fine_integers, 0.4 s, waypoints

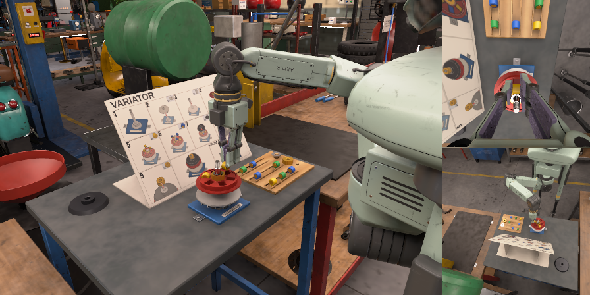R 628 26 128, 0 0 -100, -98 -19 0, 14. Camera 11 487 500, 74 -53 -41, -59 -81 -3
62797,2581,12769,-24255,19964,4,1392

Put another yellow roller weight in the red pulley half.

62752,2416,12024,-24256,19945,-21,13
